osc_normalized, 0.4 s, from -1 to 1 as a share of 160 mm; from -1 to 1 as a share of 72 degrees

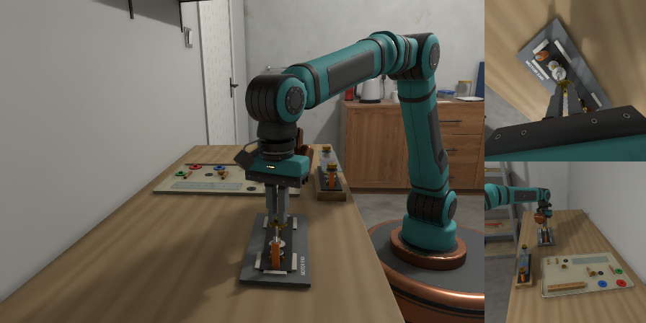R 744 477 878, 0 0 -100, 78 -63 0, 10. Camera 871 1058 1160, -10 -96 -27, -99 12 -5

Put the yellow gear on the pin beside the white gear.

[0.003, 0.003, -0.060, 0.000, 0.000, 0.000, 1.00]
